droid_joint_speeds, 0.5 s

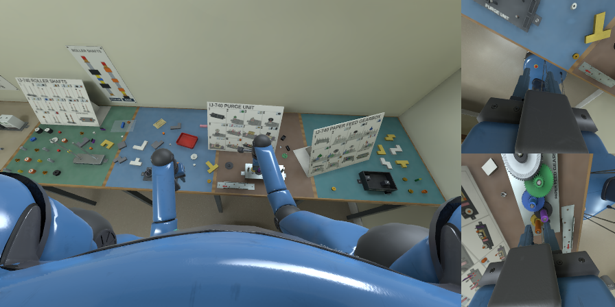R joints -14 12 82 0 -95 104, 499 -112 899, 0 0 -100, -100 1 0, 25. L joints 9 -8 117 0 -108 8, 375 265 960, 0 0 -100, 30 -95 0, 33. Torso joints 817. Base. Camera 96 3 1726, 50 2 -87, 5 -100 0

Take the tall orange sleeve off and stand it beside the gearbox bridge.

[0.00, 0.00, -0.04, 0.00, 0.04, 0.00, 1.00, 0.00, 0.00, 0.00, 0.00, 0.00, 0.00, 0.64, 0.000, 0.000, 0.000, 0.000]
